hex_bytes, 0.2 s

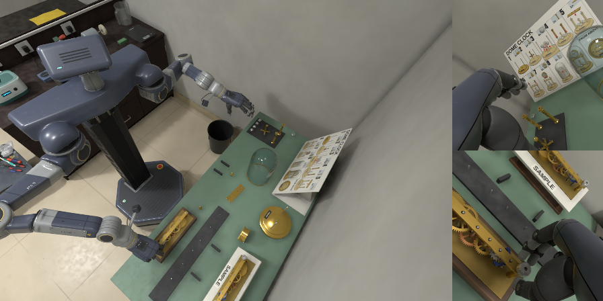R -231 1018 152, 0 100 1, 93 1 -37, 24, tips 15 27 124, 24 66 125, 6 66 125, -10 40 66, -22 39 60. L 125 851 748, 40 91 -5, -85 39 36, 96, tips 15 12 123, 21 -106 124, 4 -106 125, -13 -107 122, -28 -104 102. Base. Camera 1108, 6 85 53, 100 -7 0

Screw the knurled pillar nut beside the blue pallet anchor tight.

7ED8047FC7EF7F854BC0A8008008008008008008008008008008008008008008008038017FD800800800000800800800800800800800800800800800800800800800800800800
